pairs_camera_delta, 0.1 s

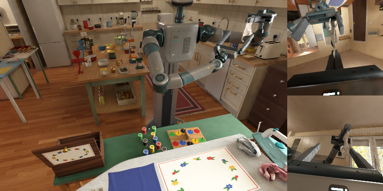R 592 -374 961, 65 -76 9, 59 42 -69, 126. L 588 -422 874, -80 34 -49, 59 42 -69, 2. Base. Camera 1633, -3 -84 -54

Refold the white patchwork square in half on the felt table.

R: position x=-6 y=-2 z=-9 rotation rx=+5.8 ry=+4.0 rz=-6.6 | L: position x=+0 y=+0 z=+0 grip=-2
